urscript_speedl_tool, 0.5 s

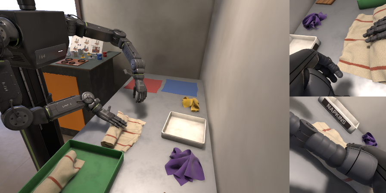R -165 577 710, 18 98 -6, 95 -19 -25, 81, tips 102 1 26, 23 119 83, 4 129 86, -15 120 84, -32 104 71. L -40 470 838, -25 96 7, -48 -19 86, 32, tips 13 -17 104, 18 -61 105, 3 -62 105, -10 -62 102, -23 -64 92. Base. Camera 1383, 1 48 88, 100 -3 0

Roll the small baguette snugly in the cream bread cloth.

speedl(in_tool([0.001, 0.014, 0.008, -0.04, 0.00, 0.00]), a=5) # right
rq_move(0) # right
set_thumb([0.000, 0.000, 0.000]) # right
set_index([0.000, 0.000, 0.000]) # right
set_middle([0.000, 0.000, 0.000]) # right
set_ring([0.000, 0.000, 0.000]) # right
set_little([0.000, 0.000, 0.000]) # right
speedl(in_tool([0.000, 0.000, 0.000, 0.00, 0.00, 0.00]), a=5) # left
rq_move(154) # left
set_thumb([0.000, 0.000, 0.000]) # left
set_index([0.000, 0.000, 0.000]) # left
set_middle([0.000, 0.000, 0.000]) # left
set_ring([0.000, 0.000, 0.000]) # left
set_little([0.000, 0.000, 0.000]) # left
set_base([0.000, 0.000, 0.000])
